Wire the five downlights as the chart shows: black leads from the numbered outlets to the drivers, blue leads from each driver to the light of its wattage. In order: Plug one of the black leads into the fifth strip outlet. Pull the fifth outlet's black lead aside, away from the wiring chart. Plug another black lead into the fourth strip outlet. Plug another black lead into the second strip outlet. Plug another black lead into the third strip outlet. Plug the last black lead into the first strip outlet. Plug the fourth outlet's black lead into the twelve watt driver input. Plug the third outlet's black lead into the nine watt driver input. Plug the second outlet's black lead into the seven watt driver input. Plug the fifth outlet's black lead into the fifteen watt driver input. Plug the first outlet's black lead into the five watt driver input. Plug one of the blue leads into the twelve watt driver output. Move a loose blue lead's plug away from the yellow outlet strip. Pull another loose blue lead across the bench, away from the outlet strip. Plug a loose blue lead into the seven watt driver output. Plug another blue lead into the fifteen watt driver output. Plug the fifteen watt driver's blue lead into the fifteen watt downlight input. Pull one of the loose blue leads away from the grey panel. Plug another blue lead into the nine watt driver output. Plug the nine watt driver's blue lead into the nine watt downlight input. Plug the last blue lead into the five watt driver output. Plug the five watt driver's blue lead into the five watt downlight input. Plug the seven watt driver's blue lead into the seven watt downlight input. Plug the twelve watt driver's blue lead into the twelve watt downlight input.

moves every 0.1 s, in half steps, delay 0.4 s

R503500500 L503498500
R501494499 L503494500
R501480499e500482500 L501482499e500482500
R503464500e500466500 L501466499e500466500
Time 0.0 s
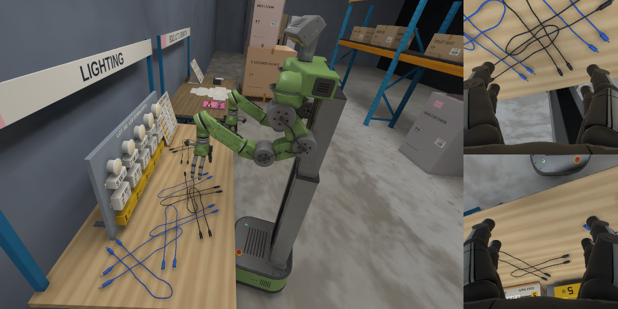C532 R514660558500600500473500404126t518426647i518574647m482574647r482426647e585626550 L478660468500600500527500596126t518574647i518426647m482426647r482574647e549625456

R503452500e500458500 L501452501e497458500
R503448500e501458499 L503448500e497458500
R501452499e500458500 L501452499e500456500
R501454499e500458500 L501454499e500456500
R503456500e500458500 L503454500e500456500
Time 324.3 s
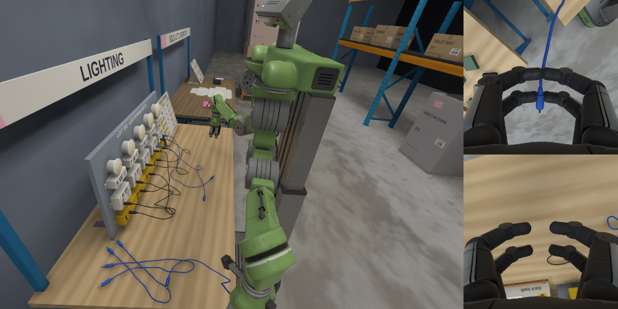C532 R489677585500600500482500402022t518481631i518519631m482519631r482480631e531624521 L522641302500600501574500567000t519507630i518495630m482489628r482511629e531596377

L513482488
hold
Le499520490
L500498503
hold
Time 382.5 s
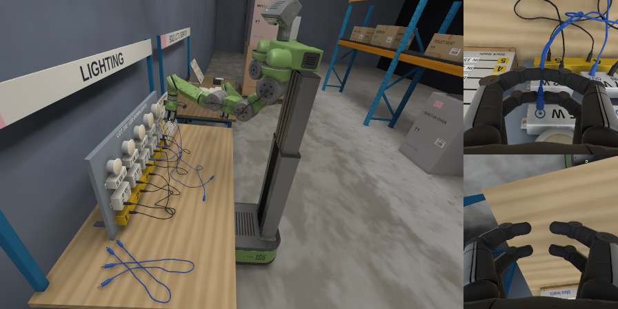C532 R504678662500600500482500402022t518481631i518519631m482519631r482480631e546624598 L417649567486599500500500400000t518506629i518496629m482489629r482511629e491593527

L494488497
L493488498
L490490498
L490494498m500521487
L487492498
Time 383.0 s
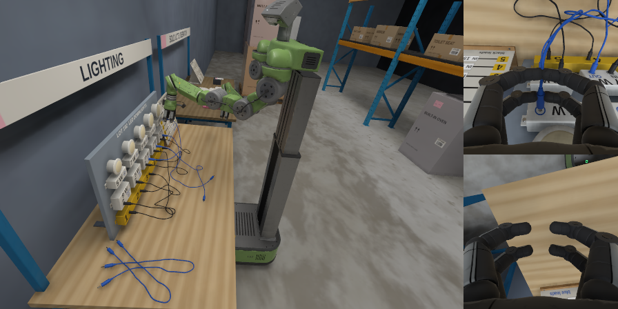C532 R504678662500600500482500402022t518481631i518519631m482519631r482480631e546624598 L415648567487599500500500400000t518506629i518496629m482489629r482511629e490591528

L487492498
L485492498r500479486
L480490496
L479490498
Li500521485m500521486e487502504
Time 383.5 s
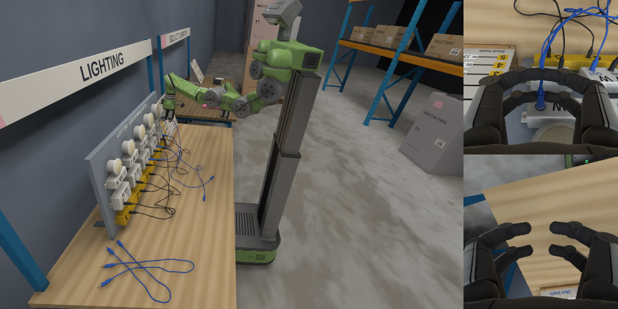C532 R504678662500600500482500402022t518481631i518519631m482519631r482480631e546624598 L414648567487599500500500400000t518506629i518496629m482489629r482511629e489590528

L487490498
L490492498
L494494497
L499496499t500486491
L501496499
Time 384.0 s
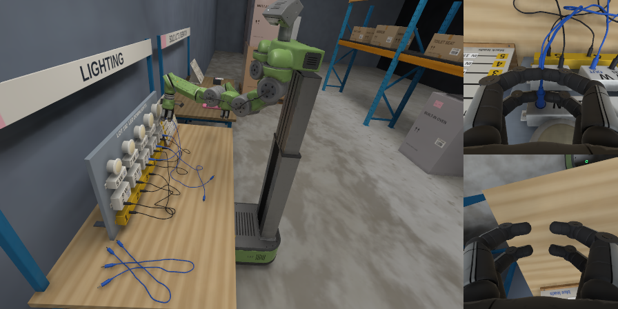C532 R504677662499600500482500402022t518481631i518519631m482519631r482480631e546624598 L413647567487599500500500400000t518506629i518496629m482489630r482512630e487589529

L503496497
L503496497t500486490i500521484
hold
hold
L503496497500500500500t500487490i500520485m500520486r500479486
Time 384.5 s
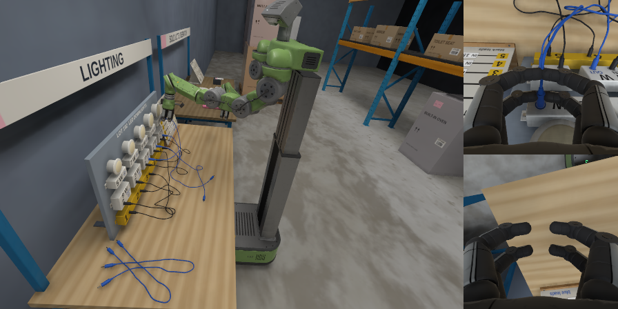C532 R504678662500600500482500402022t518481631i518519631m482519631r482480631e546624598 L413648567486599500500500400000t518506630i518496630m482489630r482511630e488591528

L504498499t500494495i500510492m500512492r500487492
Lt500506500i500495498m500500498r500500498e494506503
Lt500512501i500485501m500492501r500507501
L503498497t500514502i500483502m500491501r500508501
Lt500512502i500485502m500491502r500508501
Lt500504501i500494501m500496501r500504501
L501496499t500499500i500499500m500499500r500501500
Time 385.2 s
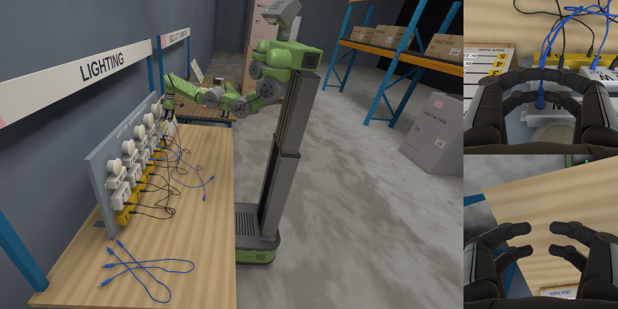C532 R504678662500600500482500402022t518481631i518519631m482519631r482480631e546624598 L413648567487599500500500400000t518507629i518496629m482489630r482512630e488591528

L503492497i500502500m500501500r500499500
L510486496
L533484497500498500500
L559486500499494499500e538532495
L586486500500490497500
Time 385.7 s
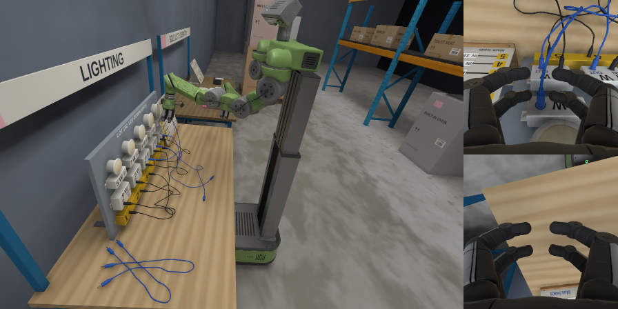C532 R504678662500600500482500402022t518481631i518519631m482519631r482480631e546624598 L413647567486599500500500400026t518521631i518479631m482480631r482520631e488591528

L608484499500488497500
L615482495499484499500
L614486488500482497500
L604496465500474494500
L586508437499462493500
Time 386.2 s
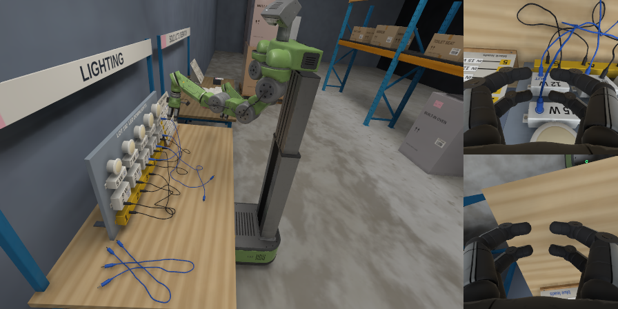C532 R504678662500600500482500402022t518481631i518519631m482519631r482480631e546624598 L425644568487599500504500400022t518519631i518481631m482481631r482519631e497597526

L559520413499454493500
L536528397499450493500
L522532391500450494500
L518532389500450494500
L518532389500448494500
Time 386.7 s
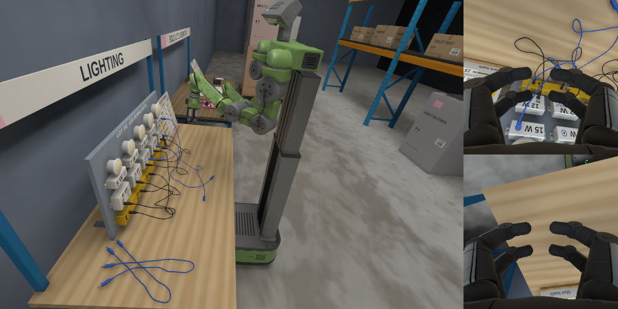C532 R504678662500600500482500402022t518481631i518519631m482519631r482480631e546624598 L453642561488599498526501403022t518519631i518481631m482481631r482519631e519603517

L518532389502448496500
L518534389502450496500
L515532389500450497500
L504532388500450497500
L491532392501452499500
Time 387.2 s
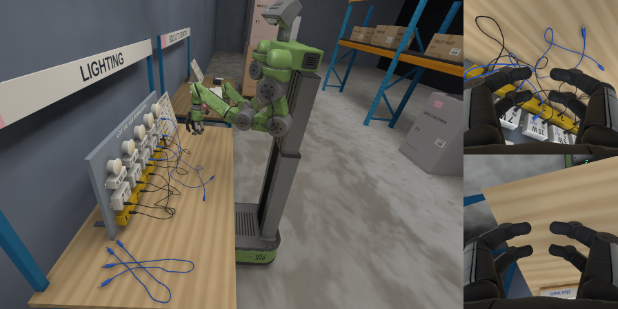C532 R504678662500600500482500402022t518481631i518519631m482519631r482480631e546624598 L460650532494600495567500426022t518519631i518481631m482481631r482519631e530606501

L475530396501454499500
L468528399501456499500
L492526399500456500500
L525528396501458501500
L544526397501458501500
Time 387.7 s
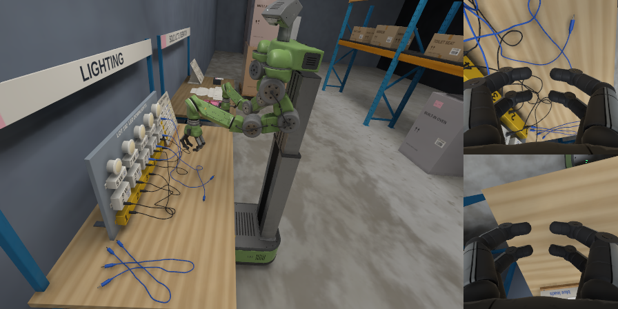C532 R504678662500600500482500402022t518481631i518519631m482519631r482480631e546624598 L461659502499600496593500464022t518519631i518481631m482481631r482519631e537610493

L550526400501456501500
L542524410501460501500
L532522422500466500500
L517516444500474500500
L507510464499484501500
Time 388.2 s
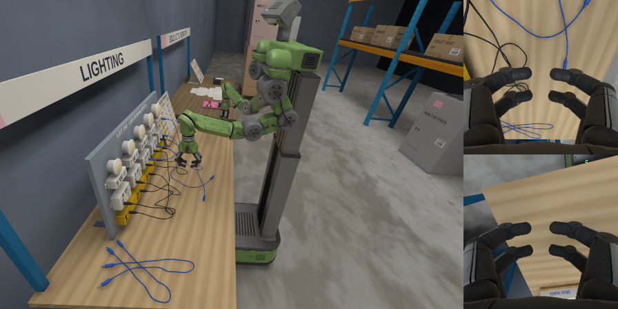C532 R504678662500600500482500402022t518481631i518519631m482519631r482480631e546624598 L462666474501600499600499505022t518519631i518481631m482481631r482519631e537612488

L502504482
L503500494499498499500
hold
hold
L503500500
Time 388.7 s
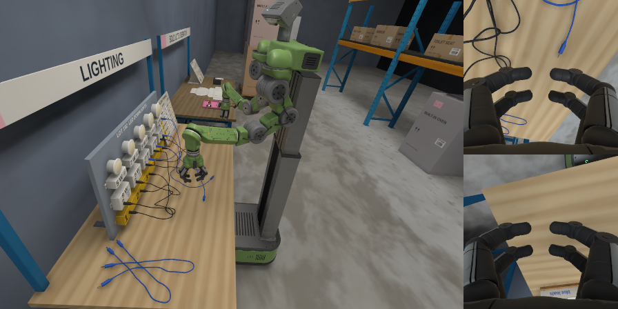C532 R504678662500600500482500402022t518481631i518519631m482519631r482480631e546624598 L469672456500600501594500533022t518519631i518481631m482481631r482519631e540614486

hold
L501502501
Le500542500
hold
L500498500
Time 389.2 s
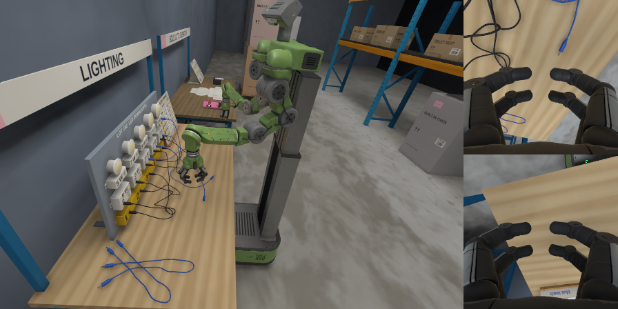C532 R504678662500600500482500402022t518481631i518519631m482519631r482480631e546624598 L469672455501600500594499534022t518519631i518481631m482481631r482519631e539614486

Le500528500
Le500530500
hold
hold
B501503500
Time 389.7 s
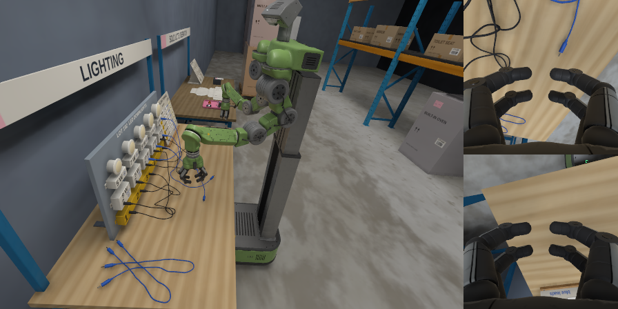C532 R504678662500600500482500402022t518481631i518519631m482519631r482480631e546624598 L469672456501600500594499534022t518519631i518481631m482481631r482519631e539615486

B504510500
B508520500
B511530500
B515540500
B518548500
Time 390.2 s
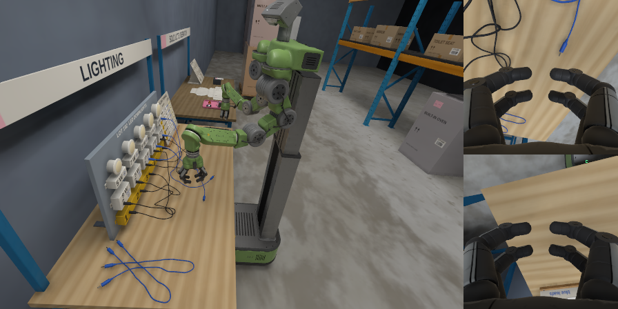C532 R503678661500600499482499402022t518481631i518519631m482519631r482480631e545624596 L469672455500600500594500534022t518519631i518481631m482481631r482519631e538618484

B520554500
B521557500
B522559500
B523561500
B523560500
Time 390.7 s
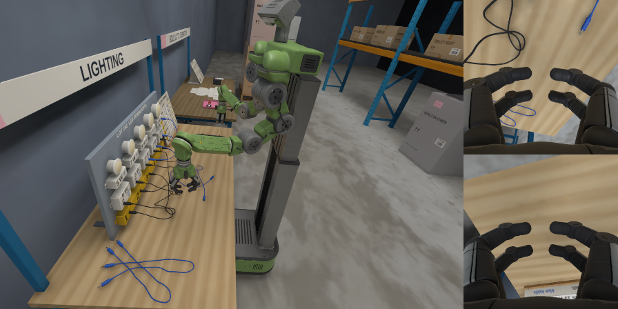C532 R496677640500600500482500402022t518481631i518519631m482519631r482480631e539624579 L461672434501600500594499534022t518519631i518481631m482481631r482519631e532618467

B521556500
B519551500
B517545500
B514537500
B510527500
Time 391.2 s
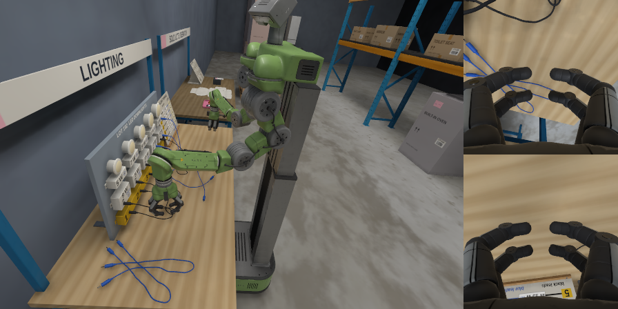C532 R482677604500600500482500402022t518481631i518519631m482519631r482480631e525624541 L447672398501600500594499534022t518519631i518481631m482481631r482519631e518618429

B506517500
hold
hold
hold
hold
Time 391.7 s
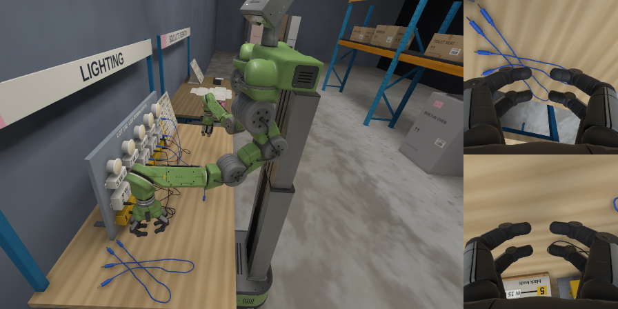C532 R475677586500600500482500402022t518481631i518519631m482519631r482480631e518624524 L441672380501600501594499534022t518519631i518481631m482481631r482519631e511618412

hold
hold
hold
hold
hold
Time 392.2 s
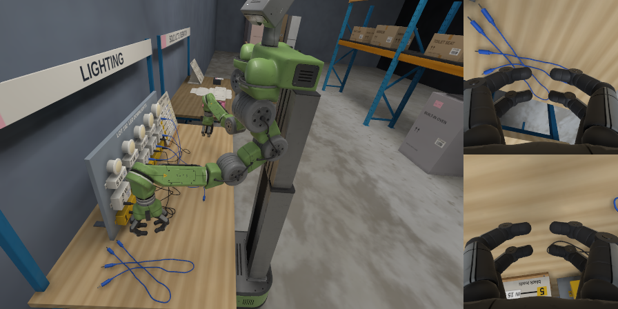C532 R476678587500600500482500402022t518481631i518519631m482519631r482480631e518624523 L441672381501600500594499534022t518519631i518481631m482481631r482519631e511618410

hold
L490510501504494502500
L474526502506486503500
L460542504510476505500
L449554506512470508500
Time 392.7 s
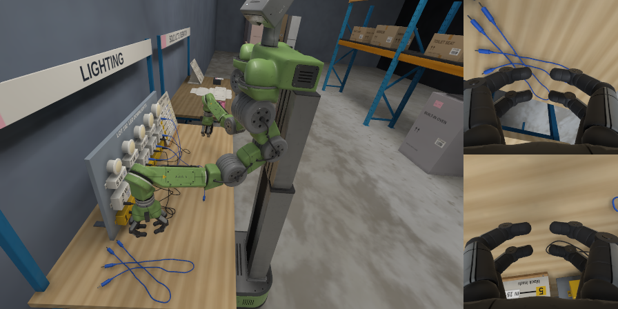C532 R475678586500600500482500402022t518481631i518519631m482519631r482480631e518624523 L441672380501600500594499534022t518519631i518481631m482481631r482519631e511618410

L445558505514468509500
L445558505514468512500
L446558506512466513500
L449558506511466515500
L453552505509472513500
